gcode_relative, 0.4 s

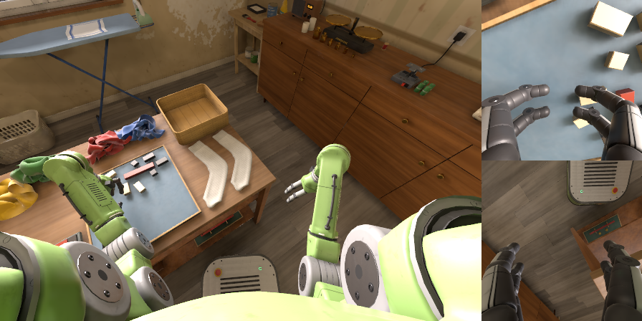R 359 -285 71, 0 0 -100, 0 100 0, 126, tips 18 -74 147, 18 74 147, -18 74 147, -18 -74 147. L 403 470 49, -1 0 -100, 98 18 -1, 34, tips 18 25 131, 18 -25 131, -18 -25 131, -18 25 131. Base. Camera 101 -4 742, 55 -4 -84, -8 -100 0

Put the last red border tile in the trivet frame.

T1 G91 G1 X0.4 Y0.0 Z-0.1
T2 G91 G1 X85.7 Y-15.1 Z-1.7 A0.1 B-0.2 C8.5 S34.0
